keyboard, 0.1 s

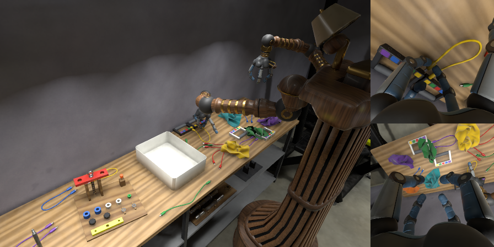R 573 687 1701, 2 100 8, -96 -1 28, 60, tips 0 -40 179, 40 0 179, 0 39 179, -39 0 179. L 197 1120 1702, 0 100 -1, 71 0 -70, 163, tips 0 148 155, 15 0 178, 0 -34 132, -13 0 177. Base. Camera 1170, 3 54 84, 100 -5 0

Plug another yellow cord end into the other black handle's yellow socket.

L> a2 f2 w2
